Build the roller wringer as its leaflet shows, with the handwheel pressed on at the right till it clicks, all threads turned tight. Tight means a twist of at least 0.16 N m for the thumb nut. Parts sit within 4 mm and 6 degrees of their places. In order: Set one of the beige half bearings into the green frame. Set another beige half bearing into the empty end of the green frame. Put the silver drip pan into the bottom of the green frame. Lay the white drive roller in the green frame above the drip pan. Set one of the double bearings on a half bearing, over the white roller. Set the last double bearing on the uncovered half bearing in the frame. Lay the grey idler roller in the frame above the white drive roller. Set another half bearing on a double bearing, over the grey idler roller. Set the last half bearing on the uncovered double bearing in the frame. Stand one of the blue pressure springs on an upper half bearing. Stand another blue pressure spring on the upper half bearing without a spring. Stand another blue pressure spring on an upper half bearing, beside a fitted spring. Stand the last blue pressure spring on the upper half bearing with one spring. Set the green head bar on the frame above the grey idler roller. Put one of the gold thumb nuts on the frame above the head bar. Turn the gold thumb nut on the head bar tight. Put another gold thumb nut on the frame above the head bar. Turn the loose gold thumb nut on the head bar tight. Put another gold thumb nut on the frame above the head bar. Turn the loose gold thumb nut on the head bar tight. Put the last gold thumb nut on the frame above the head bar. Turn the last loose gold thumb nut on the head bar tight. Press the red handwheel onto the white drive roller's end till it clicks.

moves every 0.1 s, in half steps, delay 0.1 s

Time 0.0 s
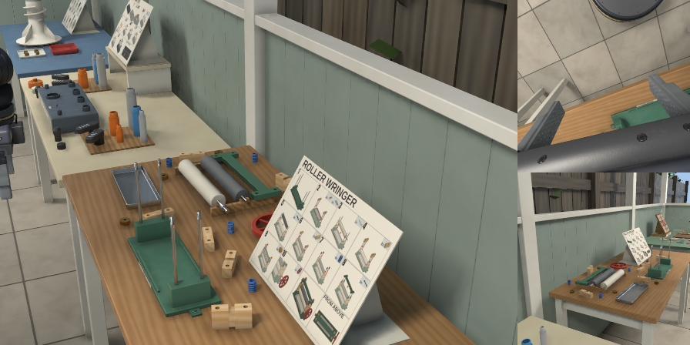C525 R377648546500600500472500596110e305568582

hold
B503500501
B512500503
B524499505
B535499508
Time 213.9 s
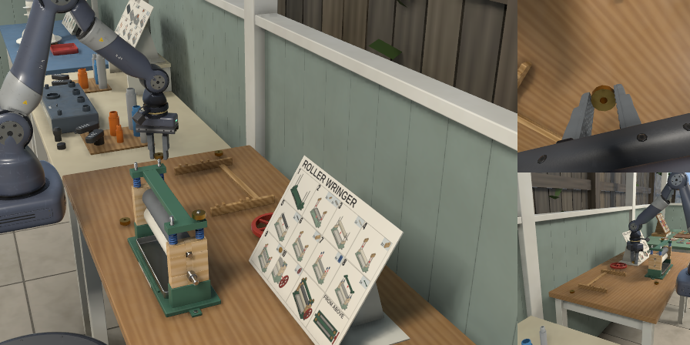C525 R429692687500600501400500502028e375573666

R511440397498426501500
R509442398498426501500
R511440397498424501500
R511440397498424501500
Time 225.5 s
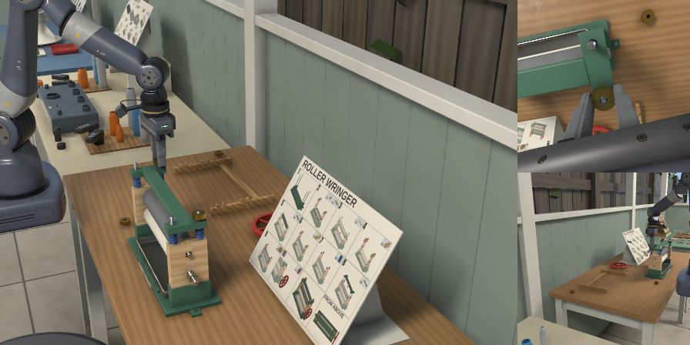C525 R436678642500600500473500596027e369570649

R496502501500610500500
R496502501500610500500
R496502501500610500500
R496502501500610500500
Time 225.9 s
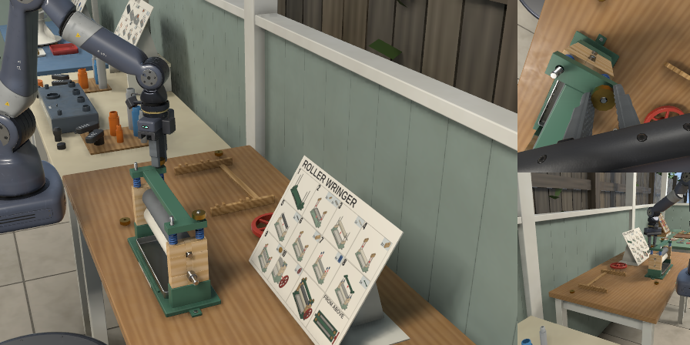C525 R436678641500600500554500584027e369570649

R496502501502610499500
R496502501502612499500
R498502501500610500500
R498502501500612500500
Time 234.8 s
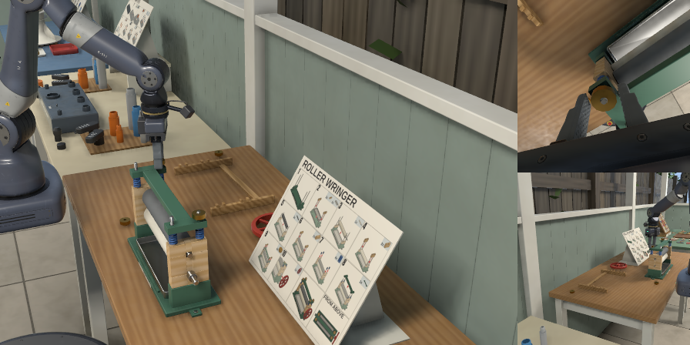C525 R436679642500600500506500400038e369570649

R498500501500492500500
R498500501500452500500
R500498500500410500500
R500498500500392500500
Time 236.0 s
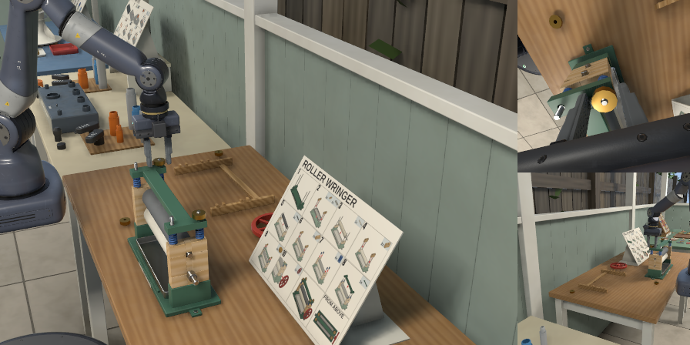C525 R436678642501600500585500553038e369570649

R498500501501386502500
R500500500500388500500
R500500500500388500500
R499500498500388500500
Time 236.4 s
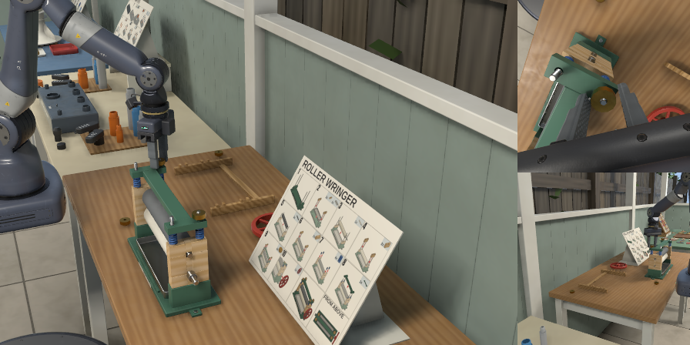C525 R436678642500600500515500599038e369570649

R497500499500388500500
R498498501500388500500
R500498500500388500500
R500500500500386500500
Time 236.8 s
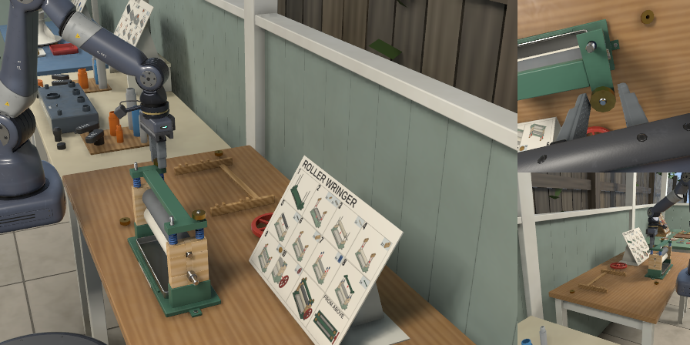C525 R436678642500600500435500576038e369570649

R499500498500388500500
R497498499500388500500
R498498501500398500500
R500500500500438500500
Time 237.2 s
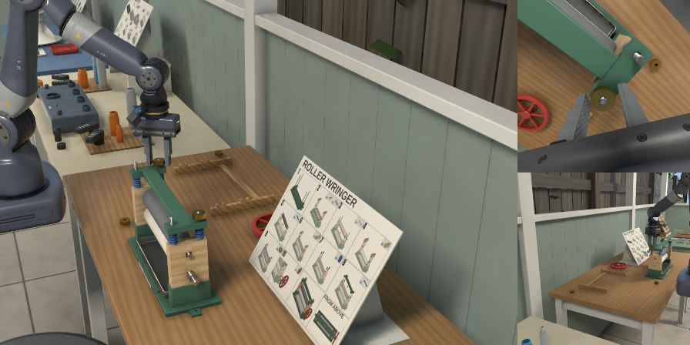C525 R436678642500600500400500503038e369570649

R500500500500478500500
hold
hold
R499500498500500500462
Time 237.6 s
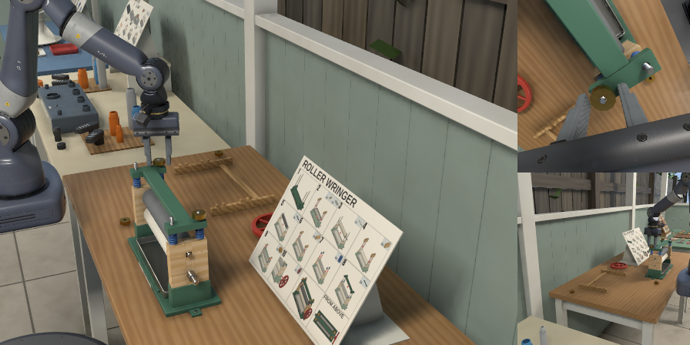C525 R436678642500600500400500493038e369570649

hold
hold
hold
R498500501500508500500
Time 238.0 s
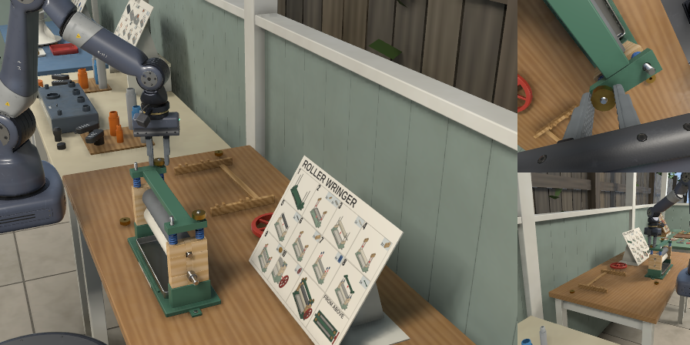C525 R436678642500600500400500493027e369570649

R498500501500548500500
R498500501500590500500
R498500501500608500500
R498500501500614500500
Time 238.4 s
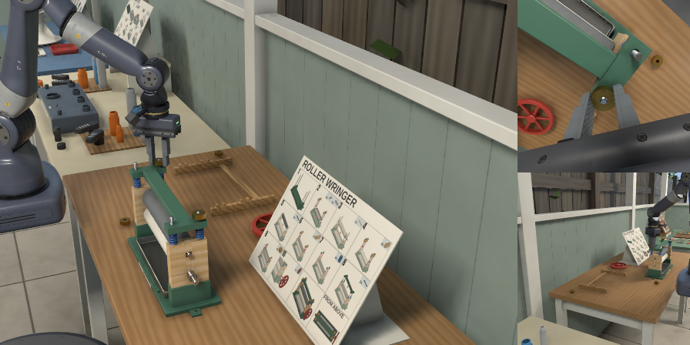C525 R436678642500600500412500548027e369570649

R498500501500614500500
R498500501500612500500
R498500501500612500500
R498500501500614500500
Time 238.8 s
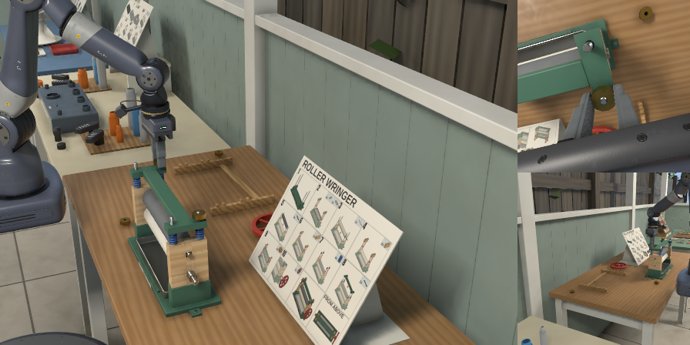C525 R436678642500600500479500598027e369570649

R498500501500612500500
R498500501500612500500
R496500501500612500500
R496500501500610500500
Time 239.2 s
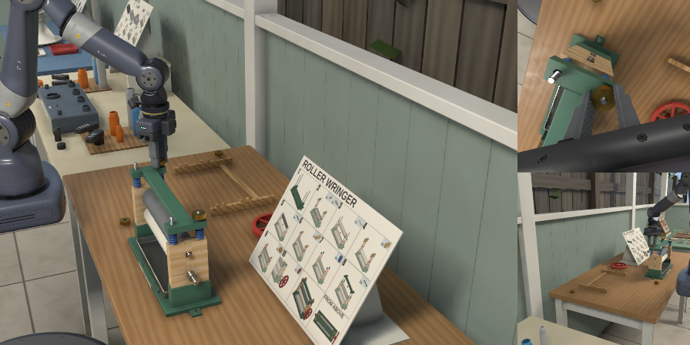C525 R436678641500600500561500580027e369570649

R496500501500612500500
R498500501500614500500
R498500501500610500500
R498500501500612500500
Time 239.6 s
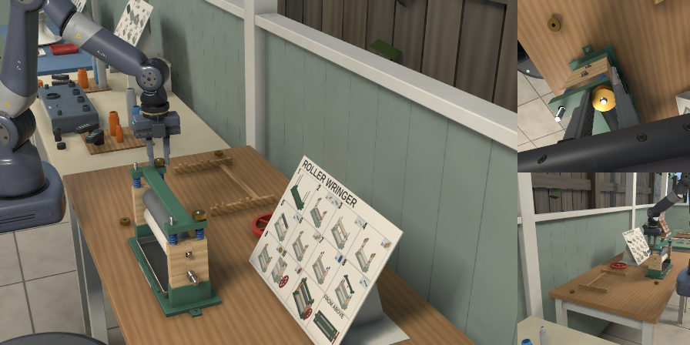C525 R436679641500600500600500507027e369570649

R498500501500614500500
R498500501500614500500
R498500501500612500500
R498500501500612500500
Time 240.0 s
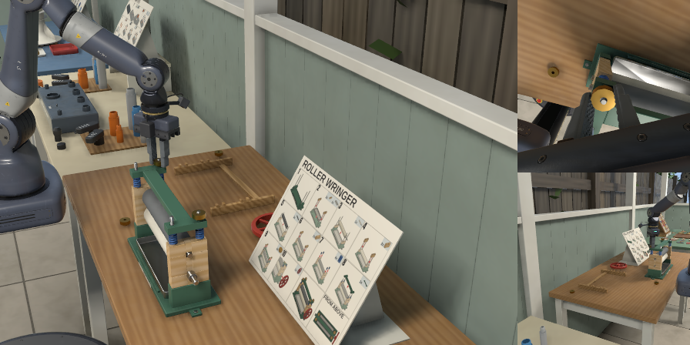C525 R436679641500600500571500429027e369570649

R498500501500614500500
R498500501500604500500
R498500501500564500500
R498500501500524500500
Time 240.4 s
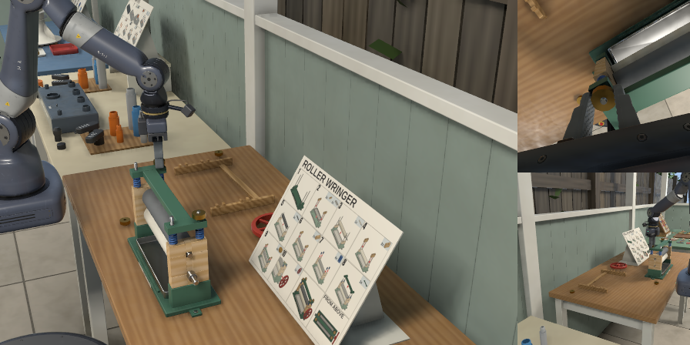C525 R436679641500600500508500400027e369570649

hold
hold
R498500501500500500511
hold
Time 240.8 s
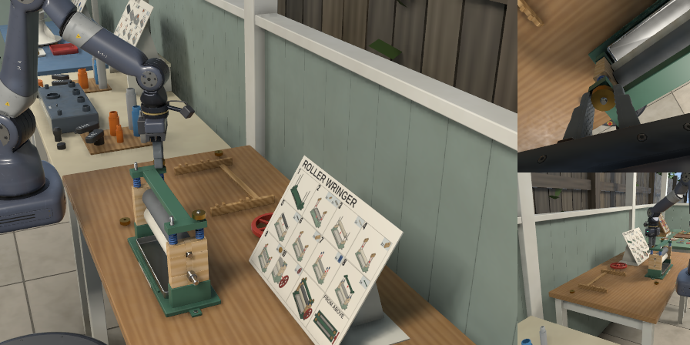C525 R436679641500600500506500400028e369570649

hold
hold
R500500500499490498500
R500500500500452500500
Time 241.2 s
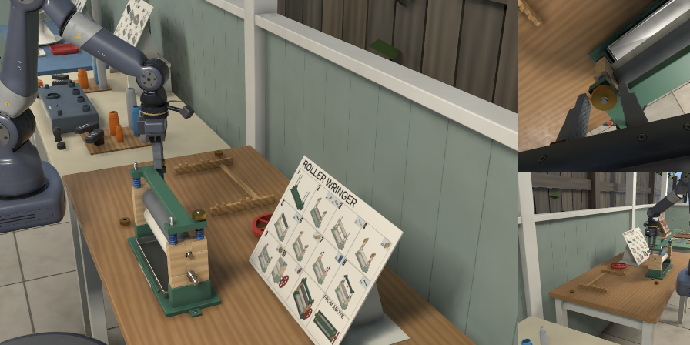C525 R436679642500600500509500400038e369570649

R500498500500410500500
R499498498500390500500
R499500498500388500500
R500500500500388500500
